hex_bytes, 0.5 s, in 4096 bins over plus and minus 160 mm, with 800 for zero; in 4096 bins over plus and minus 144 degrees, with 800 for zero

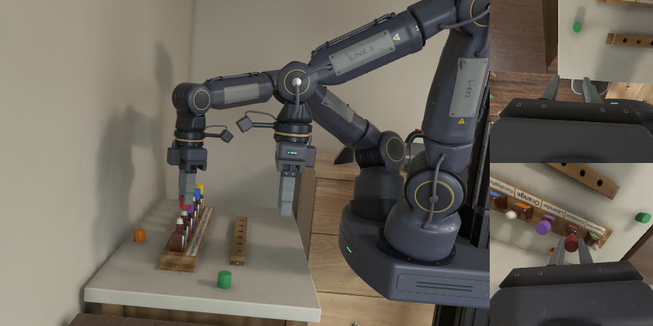R -112 261 986, 0 100 0, 45 0 -89, 24. L 91 210 795, 0 100 0, 3 0 100, 46. Base. Camera 383, 1 17 99, 100 -8 0

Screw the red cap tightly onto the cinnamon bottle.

7EF7FC853800800800DD180080080080080080094B800800800
